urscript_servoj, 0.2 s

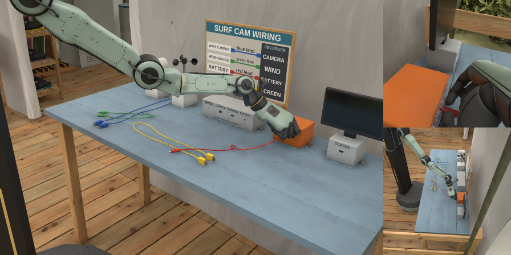R joints 16 46 38 -26 -45 78, 857 -270 842, 43 12 -89, 28 -96 1, 4, tips 20 39 128, 24 72 132, 8 54 77, -14 51 68. Torso joints 652. Base. Camera -89 -1258 1491, 44 79 -42, 88 -48 0
servoj([0.2873, 0.8022, 0.6613, -0.4576, -0.7925, 1.3653])
rq_move(246)
set_thumb([0.020, 0.039, 0.128])
set_index([0.024, 0.072, 0.132])
set_middle([0.008, 0.054, 0.077])
set_ring([-0.014, 0.051, 0.068])
set_torso([0.652])
set_base([0.000, 0.000, 0.0000])

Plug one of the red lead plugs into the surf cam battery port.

rq_move(244)
set_thumb([0.021, 0.039, 0.128])
set_index([0.023, 0.075, 0.131])
set_middle([0.008, 0.052, 0.086])
set_ring([-0.014, 0.050, 0.074])
